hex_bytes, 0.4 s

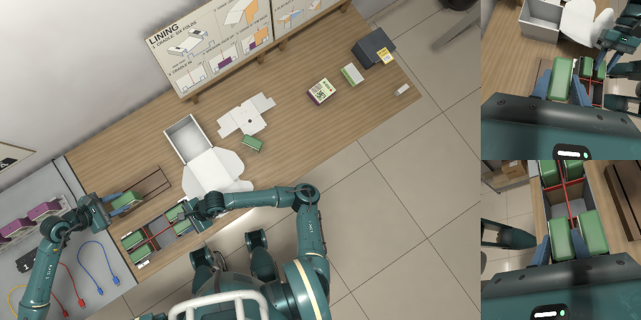R -203 1167 -69, -58 72 -37, -54 1 84, 37. L -382 1032 13, 57 73 37, 54 -1 -84, 37. Base. Camera 1267, 0 99 14, 100 0 0

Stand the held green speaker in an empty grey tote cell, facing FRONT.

7CB7FA8268157FB7EB858800800800800800800FD9800800800
